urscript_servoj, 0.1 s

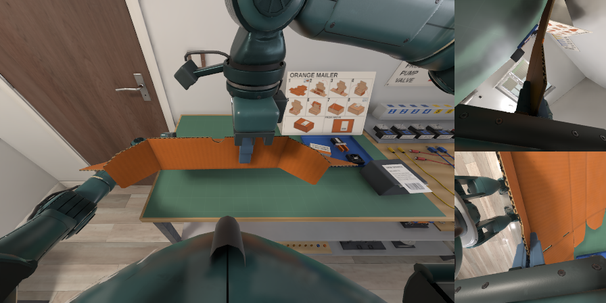R joints 111 22 -78 115 116 -99 6, 303 -31 1154, 0 -1 -100, 100 2 0, 3. L joints 44 29 -40 50 138 -81 20, 550 132 942, 2 -100 0, 50 1 86, 3. Torso joints 423. Base. Head 0 45. Camera 111 0 1354, 71 0 -71, 0 -100 0
servoj([1.9398, 0.3763, -1.3652, 2.0095, 2.0304, -1.7272, 0.1132]) # right
rq_move(249) # right
servoj([0.7634, 0.4981, -0.7063, 0.8801, 2.4008, -1.4144, 0.3522]) # left
rq_move(249) # left
set_torso([0.423])
set_base([0.000, 0.000, 0.0000])
set_head([0.0014, 0.7848])

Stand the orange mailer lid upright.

servoj([1.9118, 0.3744, -1.3873, 2.0709, 1.9942, -1.6877, 0.1597]) # right
rq_move(255) # right
servoj([0.7839, 0.4887, -0.6785, 0.8726, 2.3684, -1.4340, 0.2134]) # left
rq_move(255) # left
set_base([0.000, 0.000, 0.0003])
